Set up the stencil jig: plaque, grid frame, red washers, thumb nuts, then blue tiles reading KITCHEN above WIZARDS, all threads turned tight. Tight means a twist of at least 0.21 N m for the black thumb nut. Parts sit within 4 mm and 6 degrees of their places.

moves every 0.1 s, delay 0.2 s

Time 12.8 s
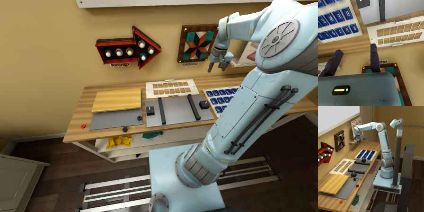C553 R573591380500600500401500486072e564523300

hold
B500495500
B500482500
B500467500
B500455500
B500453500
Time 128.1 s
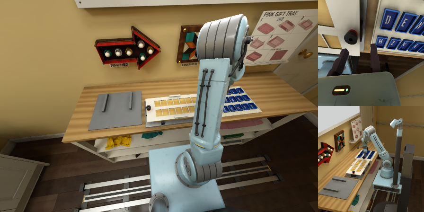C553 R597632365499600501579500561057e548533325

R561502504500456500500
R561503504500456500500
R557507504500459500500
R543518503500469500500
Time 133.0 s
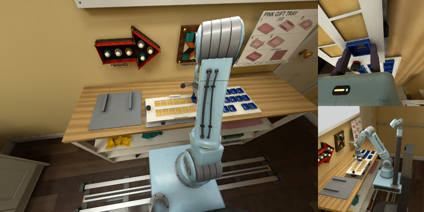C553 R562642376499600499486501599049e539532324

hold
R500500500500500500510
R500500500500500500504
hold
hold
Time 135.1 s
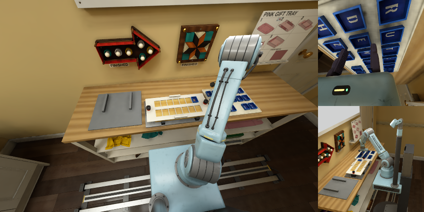C553 R613645384500600500486500599058e566545337

hold
hold
hold
R500506500
R500512500
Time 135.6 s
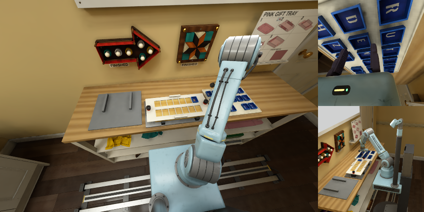C553 R613646384500600500486500599058e566546338

R500514500
R500512500500500500489
R500507500
hold
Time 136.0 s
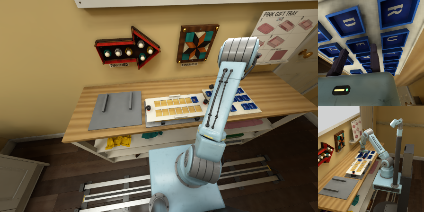C553 R613651384500600500486500599058e568548340

hold
R499498500
R498487500
R495475499500500500496
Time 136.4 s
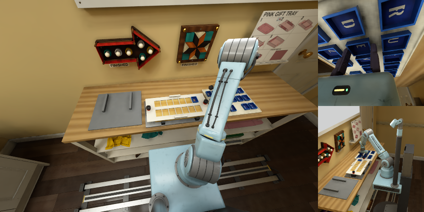C553 R613651384500600500486500599050e568548340

R479468497
R461468495
R447471493
R443478492
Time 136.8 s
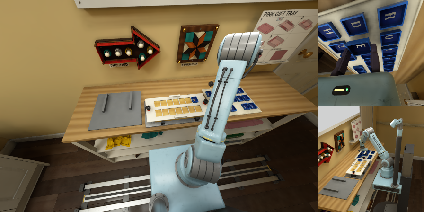C553 R604639383500600500486500599049e560540333

R441487492
R439494492
R437497492
R439500492
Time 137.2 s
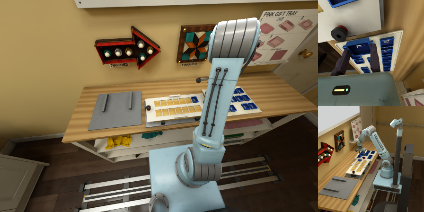C553 R582633379500600500486500599049e549533325

R444504492
R454507494
R473513497
R488517499
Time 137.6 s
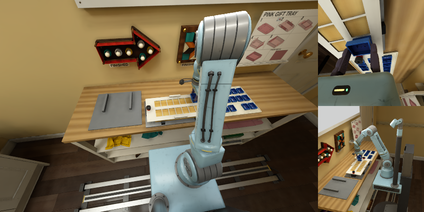C553 R557633376501600500486500599049e537529318

R497512500
R500505499
hold
hold
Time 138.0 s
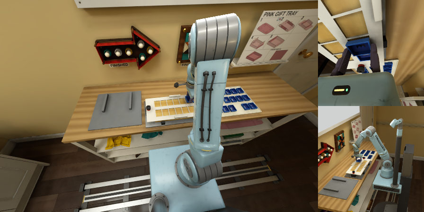C553 R551639375500600500486500599049e533530320

R500501501
R500502501501500500500
R500503501
R500503500
R500504500
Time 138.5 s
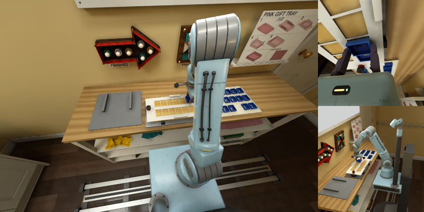C553 R552639375500600501486499599049e533530320

R500504500
R500503500
hold
hold
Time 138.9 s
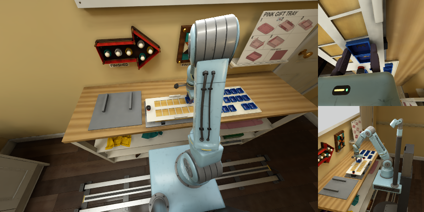C553 R552641375500600501486499599050e533531321

hold
R500500500500500499510
R500500500500500499504
hold
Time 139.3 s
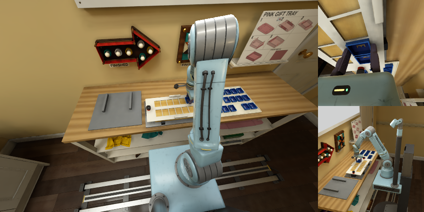C553 R552641375501600501486499599051e533531321

hold
R500493500
R500480501
R513476498500500500504
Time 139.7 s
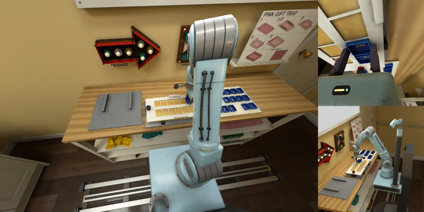C553 R552640375501600501486499599054e533530320

R536483492
R555491487
R562497484500500501500
R564500483
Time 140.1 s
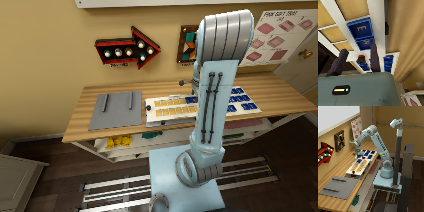C553 R565632373501600501486499599058e539527316

R565502484
R560510485
R552523487
R538530491
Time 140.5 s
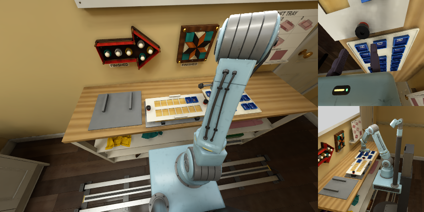C553 R592634366500600501486499599058e552529319

R520528495
R506519498
hold
R500502500
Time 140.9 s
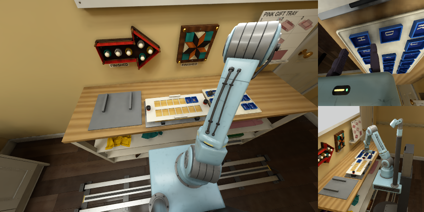C553 R603644363500600501486499599058e560534325

hold
hold
R500506500499500500500
R500512500
R500514501
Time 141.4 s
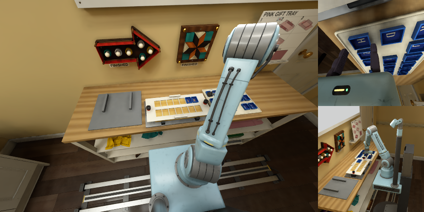C553 R603646363500600501486499599058e561535327

R500512500500501500489
R500507500
R499503500
hold
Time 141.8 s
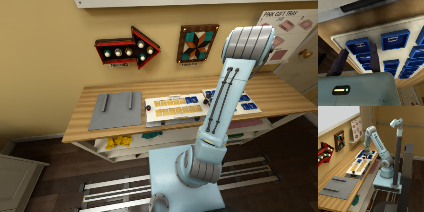C553 R603651363500600500487500599055e563538329

R500498500
R500486500500500500496
R498472501
R484460503
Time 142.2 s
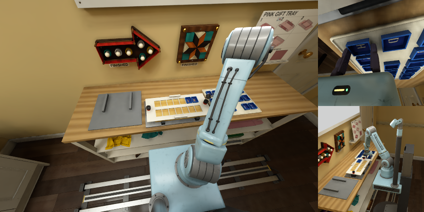C553 R603651363500600500487500599050e563538329

R469458506
R452469508
R442486510
R436496512
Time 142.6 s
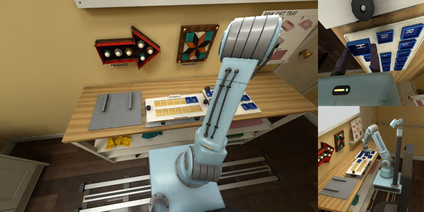C553 R594634365501600500487500599049e554530320

R435499511
R435500512
R435500512
R442503510
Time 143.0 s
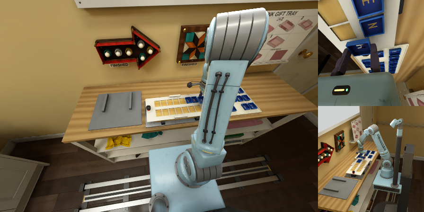C553 R566632369501600500487500599049e541527315

R451507508
R469514506
R486518503
R497513501
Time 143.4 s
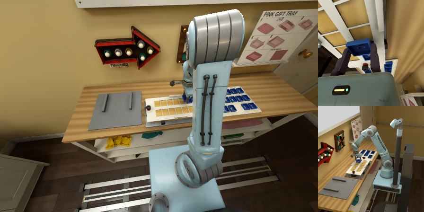C553 R542634373501600500487500599049e531527314

hold
hold
hold
R500501499500499499500
R500503499
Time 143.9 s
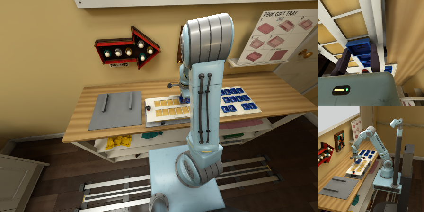C553 R541639374500600500487500599049e528529318

R500504499
R501503500
R500503500
R500504500
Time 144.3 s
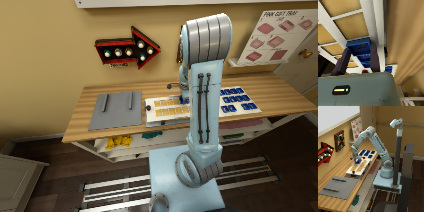C553 R541640373501600500486500599049e528530318

R500503500
hold
hold
R500500500500500500510
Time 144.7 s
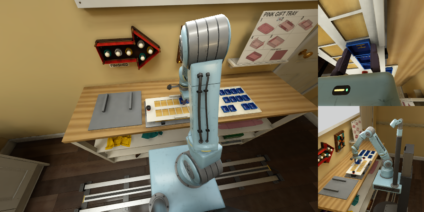C553 R541641373501600500486500599049e528530319

R500500500500500500504
hold
hold
R500493501
R500481501
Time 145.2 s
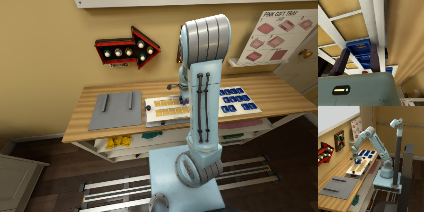C553 R541641373501600500486500599054e528530319

R513477500500500500504
R535483500
R553491500
R562496499
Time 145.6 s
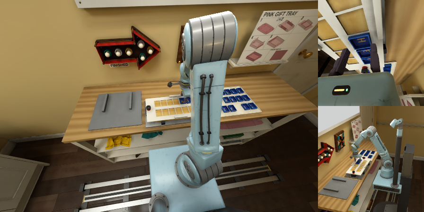C553 R543635374501600500486500599054e530528315

R563499498
R564501499
R565502499500500501500
R565503498
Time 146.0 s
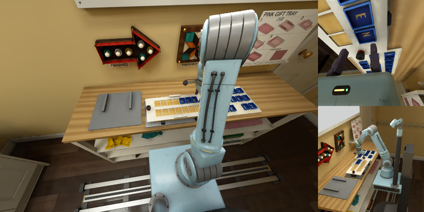C553 R571632373501600500486500599058e543529319

R564504498
R564505499
R564507499
R565509499
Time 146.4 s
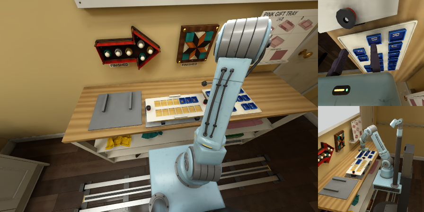C553 R596633373500600500486500599058e554532324

R564509498
R562509499
R564509499
R565509499
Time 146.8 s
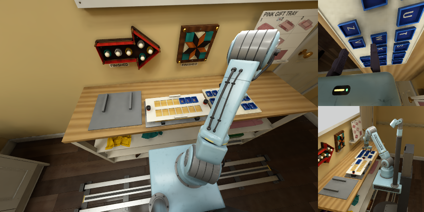C553 R627637372500600500486500599058e575543332

R563508498
R560508498
R548510499
R530514500
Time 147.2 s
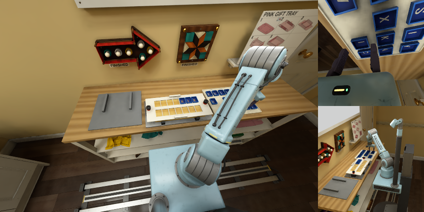C553 R654641372500600500486500599058e593557334

R513512501
hold
R501501500
hold
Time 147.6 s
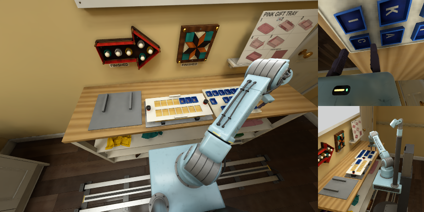C553 R666646372500600500486500599058e600563335

hold
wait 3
R499500499
hold
hold
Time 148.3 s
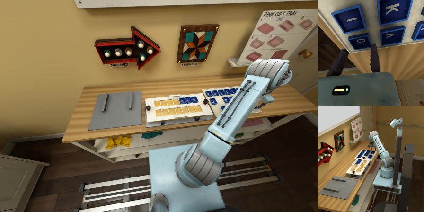C553 R666646372500600500486500599058e600563335

hold
R500506501
R501512501
R501514501
R501512500500500500489
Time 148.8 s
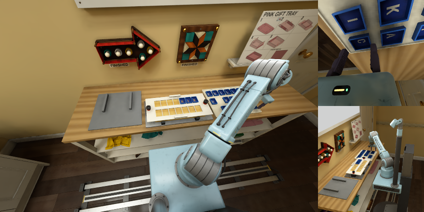C553 R666648372500600500486500599058e601564335

R500507500
hold
hold
R500498500
